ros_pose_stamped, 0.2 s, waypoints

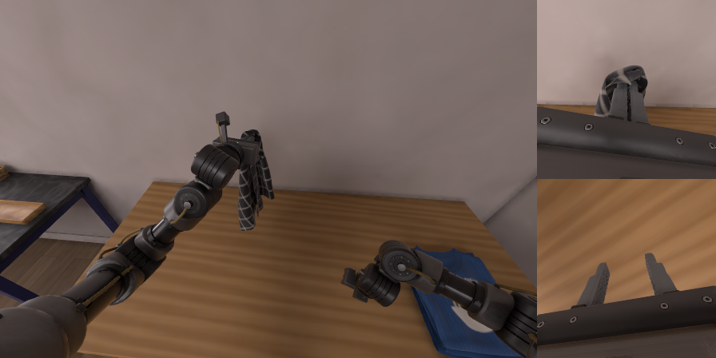R 452 -238 931, 38 -5 -93, -31 -95 -8, 51. L 654 130 1333, 96 -14 -25, -15 -99 -1, 2. Base. Head 7 41. Camera 134 10 1648, 75 9 -66, 12 -99 0
right_pose: {position: {x: 0.4522, y: -0.2385, z: 0.9310}, orientation: {x: -0.968, y: 0.160, z: -0.193, w: 0.007}}
right_gripper: {position: 0.0509}
left_pose: {position: {x: 0.6543, y: 0.1300, z: 1.3330}, orientation: {x: 0.787, y: -0.064, z: 0.612, w: 0.041}}
left_gripper: {position: 0.0018}
base: {forward: 0.0000, left: 0.0000, turn_left: 0.000}
head: {pan: 0.122, tilt: 0.721}

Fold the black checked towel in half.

left_pose: {position: {x: 0.6541, y: 0.1298, z: 1.3331}, orientation: {x: 0.787, y: -0.064, z: 0.612, w: 0.041}}
left_gripper: {position: 0.0001}
base: {forward: -0.0002, left: 0.0000, turn_left: 0.000}
